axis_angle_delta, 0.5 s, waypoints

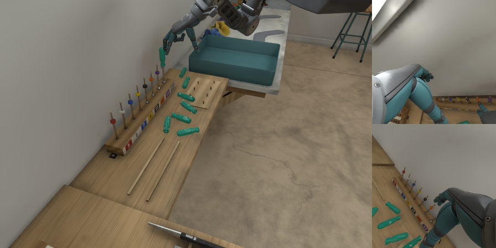R 419 -81 260, 0 0 -100, 100 -9 0, 96, tips 15 -12 123, 24 106 124, 6 106 126, -10 40 66. L 515 -7 489, 0 0 -100, -100 0 0, 96, tips 15 12 123, 21 -106 124, 4 -106 125, -13 -107 122. Base. Camera 532 822 667, -11 -75 -65, -99 14 0

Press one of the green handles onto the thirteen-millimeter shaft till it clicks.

right position: 0.0 0.0 -6.7; thumb: 0.0 0.0 0.0; index: 0.0 0.0 0.0; middle: 0.0 0.0 0.0; ring: 0.0 0.0 0.0
left position: 0.0 0.0 -6.8
